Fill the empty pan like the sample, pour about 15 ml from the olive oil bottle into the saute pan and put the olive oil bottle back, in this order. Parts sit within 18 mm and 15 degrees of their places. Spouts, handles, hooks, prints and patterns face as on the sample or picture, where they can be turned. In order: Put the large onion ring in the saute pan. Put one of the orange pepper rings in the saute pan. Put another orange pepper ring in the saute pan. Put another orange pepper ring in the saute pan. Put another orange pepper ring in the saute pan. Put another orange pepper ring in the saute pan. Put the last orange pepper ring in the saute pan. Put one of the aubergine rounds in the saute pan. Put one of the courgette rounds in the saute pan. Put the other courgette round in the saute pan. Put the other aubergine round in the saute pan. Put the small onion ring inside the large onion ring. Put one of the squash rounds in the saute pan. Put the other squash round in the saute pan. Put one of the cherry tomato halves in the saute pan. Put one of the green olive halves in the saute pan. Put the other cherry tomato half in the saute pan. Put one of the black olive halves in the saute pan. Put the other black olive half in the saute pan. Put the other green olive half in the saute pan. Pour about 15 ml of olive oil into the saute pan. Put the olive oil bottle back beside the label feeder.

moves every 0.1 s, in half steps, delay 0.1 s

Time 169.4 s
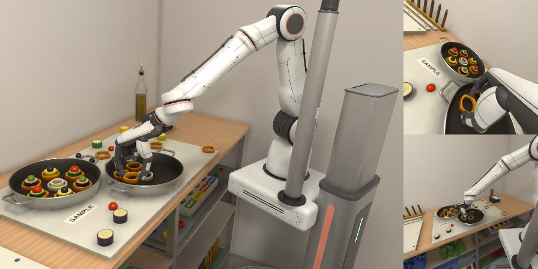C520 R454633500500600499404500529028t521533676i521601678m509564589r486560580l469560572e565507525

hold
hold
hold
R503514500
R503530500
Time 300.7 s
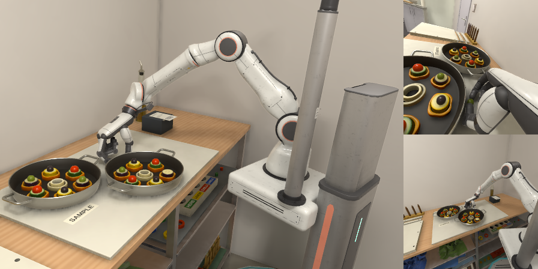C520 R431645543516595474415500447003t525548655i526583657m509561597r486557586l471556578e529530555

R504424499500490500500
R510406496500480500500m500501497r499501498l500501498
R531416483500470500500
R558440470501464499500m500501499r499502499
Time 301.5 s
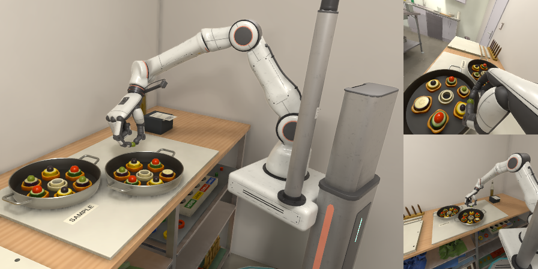C520 R450624534523596483440500420004t525548655i526583657m509563592r486559582l469558574e539520549

R599504452499460496500
R596510452497462497500
R593522454500462497500
R586530459500464497500
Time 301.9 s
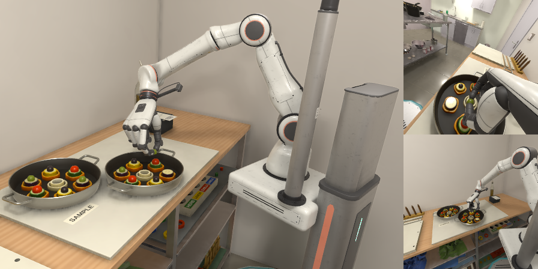C520 R470625524527596490465500406004t525548655i526583657m509563592r486559582l469558574e546515545

R561534470499472496500
R532532484499482496500
R513522493
R504506499499498499500
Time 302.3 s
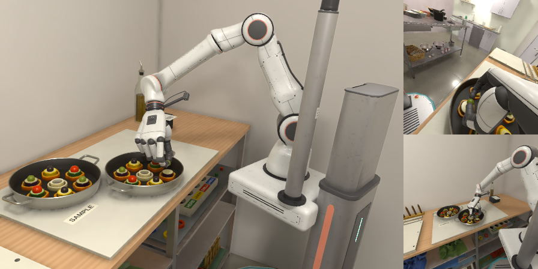C520 R481632519530595495482500402004t525548655i526583657m509563592r486559582l469558574e547514542

hold
hold
R506512500
R506524500
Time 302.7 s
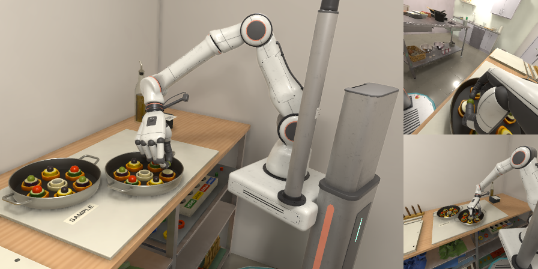C520 R481633519530595495483500401004t525548655i526583657m509563592r486559582l469558574e546514542

R504526501
R501518501t500503499i500497499r500501499
R503510500t500501500i500499500r500500499
R503504500t500499500i500501500r500499500
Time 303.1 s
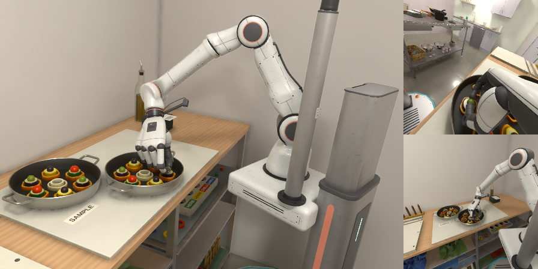C520 R482638519531595495483500401004t525548655i526583657m509563592r486560582l469558574e544516542

Rt500498500i500502500r500499500
Rt500497500i500503500
Rt500497500i499504500m500500501r500500501l500500501
Rt500497500i499506500m500499507r500499503l500498505
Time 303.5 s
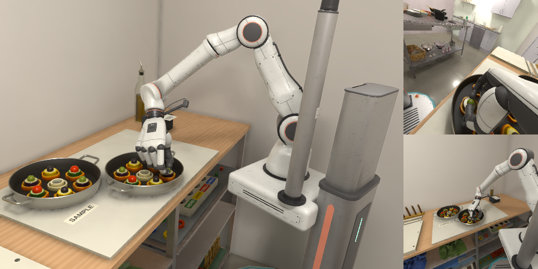C520 R482638519530595495483500401007t525545655i526586657m509563592r486559582l469558574e544516542

Rm500500509r500499508l500499505
Rm500500509
R503496500m500500507r500499506l501500502
R503476500m500500503r500500503l501500502
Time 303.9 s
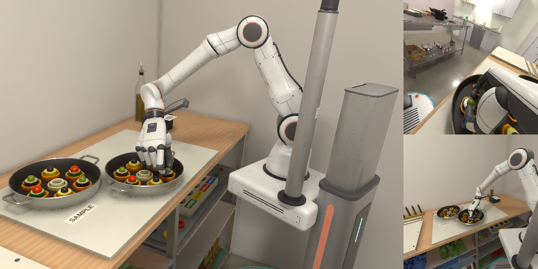C520 R482638519530595495483500401012t524543655i525591657m509562602r486557589l469557579e544516542

R503454500m499500503r500500503l500500502
R501438501l500500502
R501438501r500500502l500500502
R503460500
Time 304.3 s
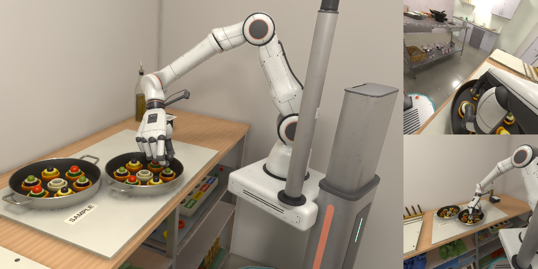C520 R482628519530595495483500401012t524543655i525591657m508562605r486557593l469557582e548513542

Rl501499502
hold
hold
hold
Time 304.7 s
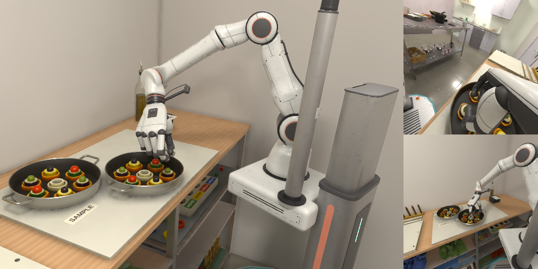C520 R482625519530595495483500401012t524543655i525591657m508562605r486557594l470556584e550512541

hold
hold
R503500503
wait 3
Rt500499501i499501502m500500501
Rt500491510i499513513m500498514r500500504l501499502
Rt500473521i500534521m498516546r499501534l502496521
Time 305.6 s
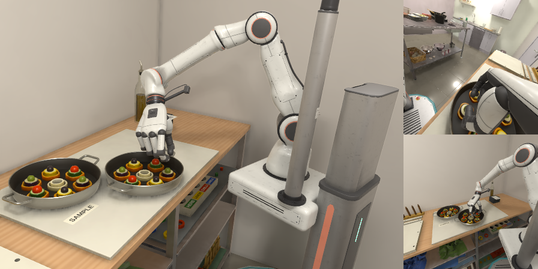C520 R482626519530595495483500401013t524543655i525592658m508562605r486557594l470556584e550512541

Rt500454520i500547516m497558567r495537571l499513554
Rt500456511i505538507m498577556r494572572l491556566
Rt497469500i506519500m499562525r497588541l487586542
Ri505508499m500532502l491576508
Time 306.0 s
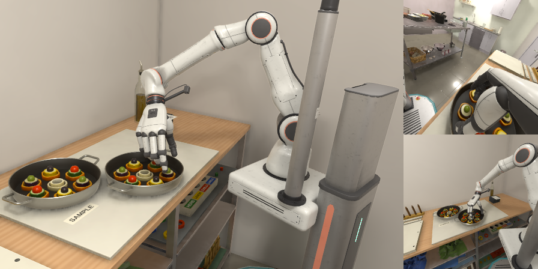C520 R482626519530595495483500401105t524499678i525640678m505611675r482589664l469569640e550512541

Rt498494498i502504499m500517499r502526498l499533494
Rr501509499l501515493
hold
hold
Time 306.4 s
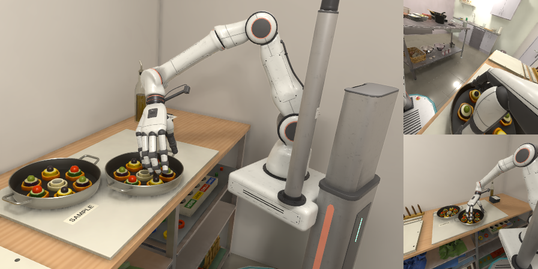C520 R482626519530595495483500401136t522485675i530647677m506646678r482647673l461638650e550512541

hold
R501496513499504499500t500509501i500498500m500497499r500496500l500496502
R499494530496510499500t500514502i500493500m500491500r500490500l500491504
R496492555492520497500t499516501i500491500m500488500r500488500l500490505
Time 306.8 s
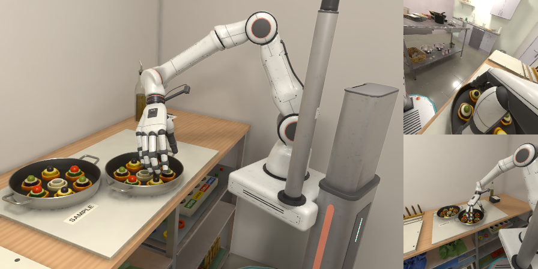C520 R482625520531595494482500402136t522487675i529644678m506648678r482650673l461644647e550512542

R496490575490528496500t499513500m500487500r500489500l500490504
R497490585489534494500t500511500i501492499m500488500r500489500l500490503
R502488589486534494500t500512500i501490500m500488500r500489500l500490502
R503488590486534494500t500514500i500490500m500488500r500489500l500493501
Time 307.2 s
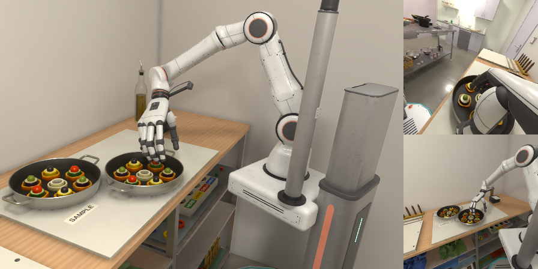C520 R480623534531593481463493407106t521505677i529634678m506633678r482635673l461628654e551513549

R505488589487534493500i500489500m500488500r500489500l500496500
R506488590487534493500t500502500i500489500m500489500r500489500l500496500
R506488588487532496500t500502500i500490500m500495500r500491500l500496500
R506488588486534494500i500496500m500496500r500495500
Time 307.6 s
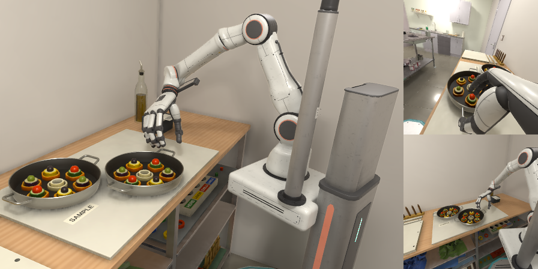C520 R480621553527588462439485422079t521518677i530619678m506618678r482620673l461620655e552515559

R506488588486534494500m500499500r500497500
R505490589486532494500t501510499i500496499m500496499
R505490586484532496500t500502500i500498500m500499500
R505490586484532496500t500499500i500499500
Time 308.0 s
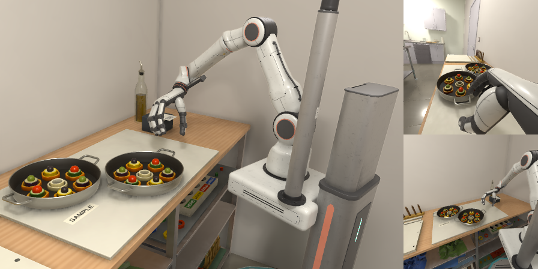C520 R480618572519582445421480443072t521521676i530614678m506614678r483615673l461617655e554518569

R503490588484532496500
R502490586483532497500i500501500
R502492583483532497500
R500492585483534497500t500499500
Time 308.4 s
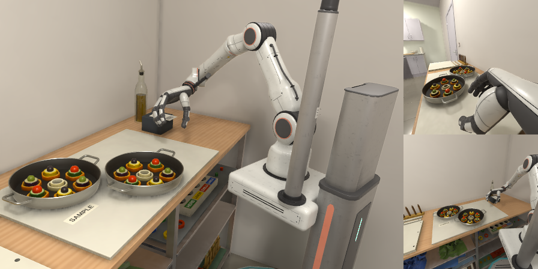C520 R479615591505573432409476467072t521520676i530613678m506614678r483614673l461617655e556523579

R496492586483534497500
R495492585482532499500
R495494582482532499500
R493496581482532499500
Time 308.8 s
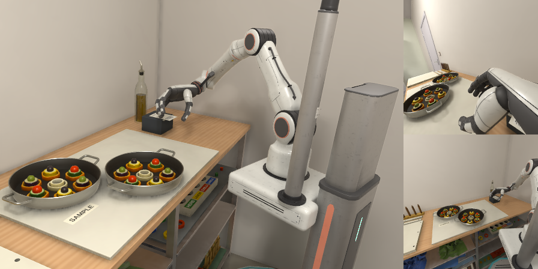C520 R478613610489562423403476495073t521520676i530613678m506614678r483614673l461617655e559529589

R490496581482532501500
R489496582482534501500
R488496581480532500500
R485498578480532503500
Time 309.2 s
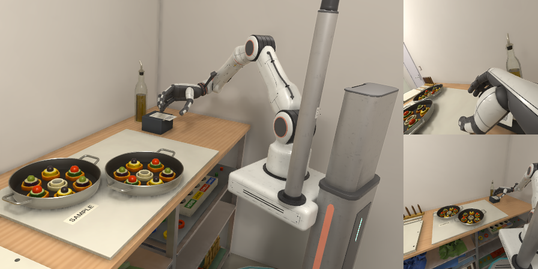C520 R475612629469550419405477522073t521519676i530613678m506614678r483614673l461617655e561535597

R482500581479534504500
R480500576480532503500
R478502576480532503500
R475504576480534506500
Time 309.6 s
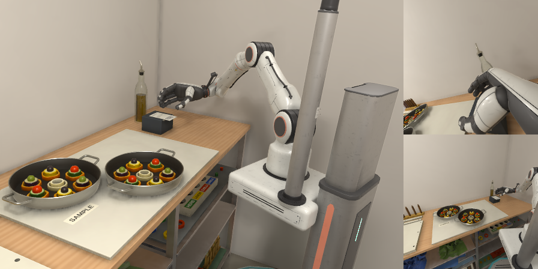C520 R470611647450536421413482546073t521519676i530613678m506614678r483614673l461617655e563542603

R472506574479534507500
R468508572479534507500
R465512569479534507500
R459516567479534507500
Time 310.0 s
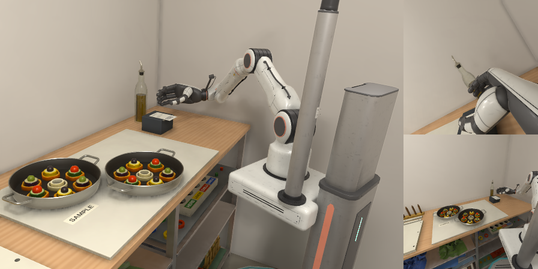C520 R464612665432521430427488568073t521519676i530613678m506614678r483614673l461617655e562549608

R454522561479532510500
R451530544482530510500
R451536530483528509500
R463530511486522506500
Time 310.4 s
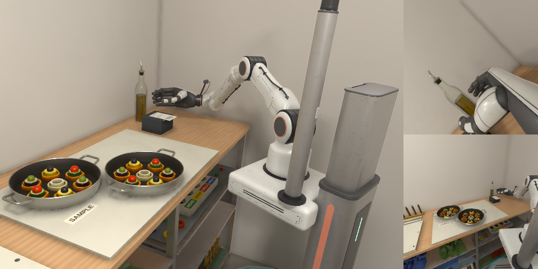C520 R454616679417506445445495583073t521519676i530614678m506614678r483614673l461617655e558558610

R475522497492514503500
R487510493496508501500
hold
hold
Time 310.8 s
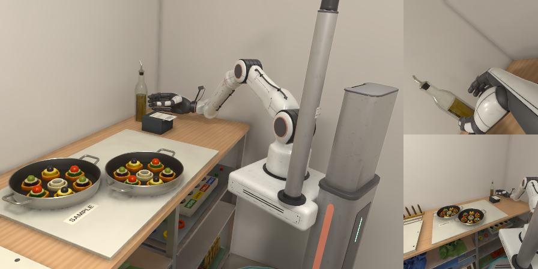C520 R448621682411500454454500589073t521519676i530614678m506614678r483614673l461617655e554560610

hold
hold
hold
R499498496
hold
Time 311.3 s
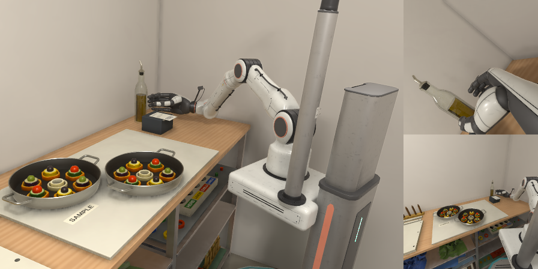C520 R448621682411500454454500589073t521519676i530614678m506614678r483614673l461617655e554560609

hold
hold
R484498487
R467498479
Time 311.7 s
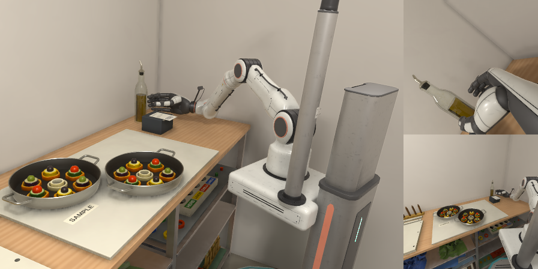C520 R448621681411500454454500589073t521519676i530614678m506614678r483614673l461617655e554560609

R453498473
R450496473
R459496476
R469498480t500503500i500497500m500497500r500497500l500498500
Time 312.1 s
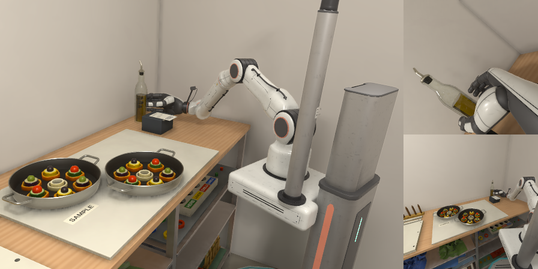C520 R439621676411500454454500589073t521519676i530614678m506614678r483614673l461617655e549560607

R479498487t500509500i500492500m500492500r500491500l500493500
R489498492t500512500i500488500m500488500r500488500l500489500
Rt500511500i500488500m500488500r500488500l500489500
Rt500504500i500501500m500501500r500492500l500489500
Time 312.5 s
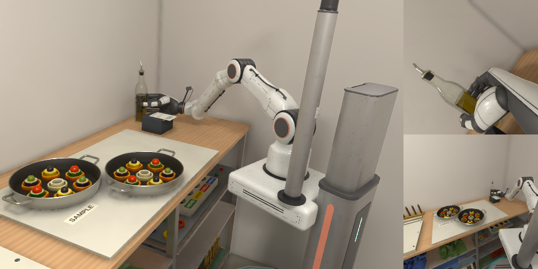C520 R433621674411500454454500589057t521527677i530606678m506606678r483605673l461608655e547560605

R500498497t501513498i500494499m500498499r500497499l500497500
Rt503530493i499487497m500495498r500496499
Rt503541488i499479495m500489497r500494498
hold
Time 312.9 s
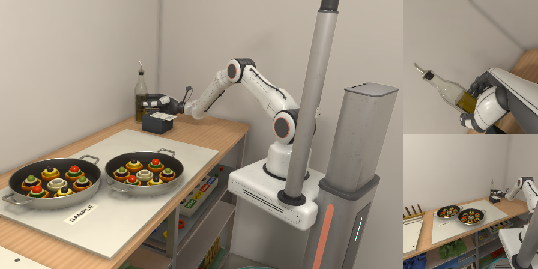C520 R433621673411500454454500589055t522529676i530605678m506605678r482604673l461603655e547560605

Rt502540488i500476494m500487496l500498500
R503498500
hold
Rm501487497
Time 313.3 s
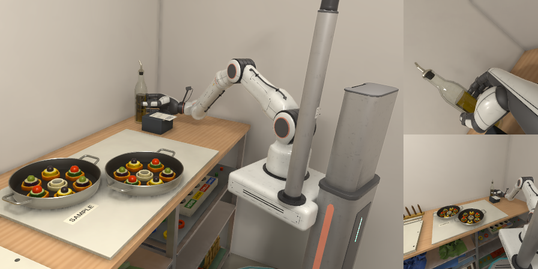C520 R433621674411500454454500589054t522529676i530604678m505605678r482603673l461602655e547560605

hold
hold
hold
hold
